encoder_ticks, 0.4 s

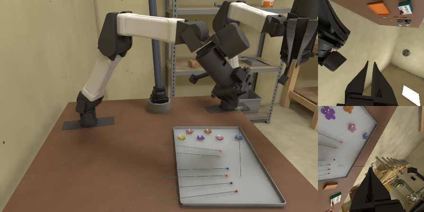R joints 50 34 60 48 71 25, 344 148 164, 13 66 -74, -56 66 49, 1. L joints -13 -21 122 -5 33 -7, 426 238 302, 71 -70 -6, 71 71 3, 15. Camera 881 -198 449, -88 20 -43, 22 98 0
2613,2432,2730,2595,2854,2329,1,1905,1814,3431,1993,2420,1971,15

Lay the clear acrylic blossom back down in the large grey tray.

2709,2438,2740,2614,2999,2255,0,1905,1814,3431,1993,2420,1971,15
